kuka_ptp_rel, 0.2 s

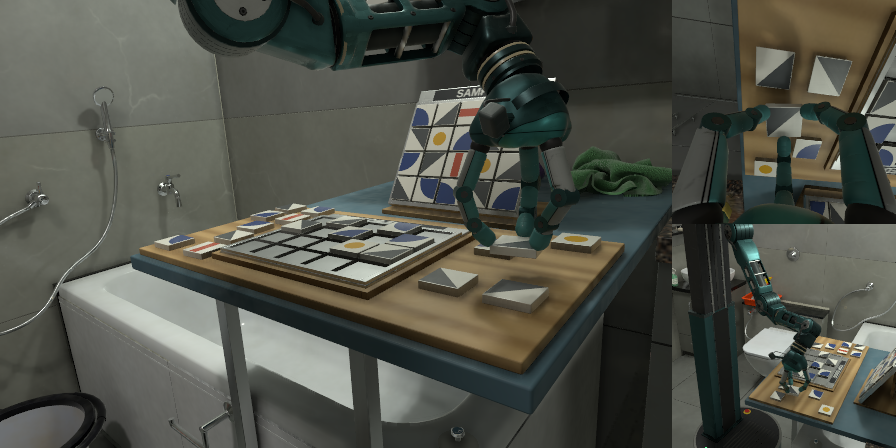R joints 19 32 62 -41 -92 -97, 500 -227 67, -4 -1 -100, 26 96 -2, 43, tips 0 -28 153, 27 15 153, -27 15 152. Torso joints 811. Base. Camera 43 -473 211, 62 75 -24, 75 -65 -8

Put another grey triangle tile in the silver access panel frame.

PTP_REL {A1 -1.72, A2 -5.74, A3 10.48, A4 0.72, A5 0.85, A6 -8.17}
GRIP(28.2)
